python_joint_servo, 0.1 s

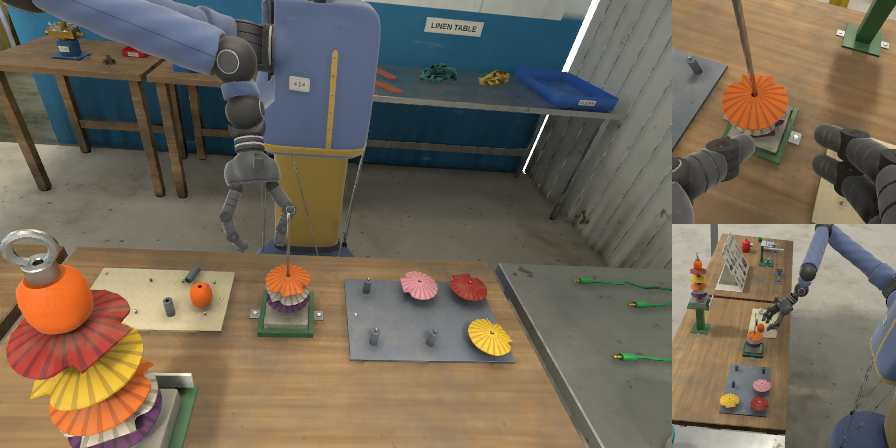R joints 115 40 -111 128 -62 -24 -113, 759 -103 158, 60 17 -78, 28 -96 1, 53, tips 0 -38 177, 15 37 179, -15 38 179. Torso joints 564. Base. Camera 1361 -15 655, -80 8 -60, 4 100 9
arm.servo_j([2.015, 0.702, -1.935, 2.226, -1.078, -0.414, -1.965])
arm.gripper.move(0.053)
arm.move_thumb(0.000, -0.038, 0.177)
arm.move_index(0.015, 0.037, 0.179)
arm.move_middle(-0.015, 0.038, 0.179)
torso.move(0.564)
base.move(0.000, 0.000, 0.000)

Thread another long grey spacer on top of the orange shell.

arm.servo_j([2.030, 0.730, -1.940, 2.129, -1.156, -0.135, -1.873])
arm.gripper.move(0.032)
arm.move_thumb(0.000, -0.026, 0.177)
arm.move_index(0.015, 0.025, 0.179)
arm.move_middle(-0.015, 0.025, 0.179)
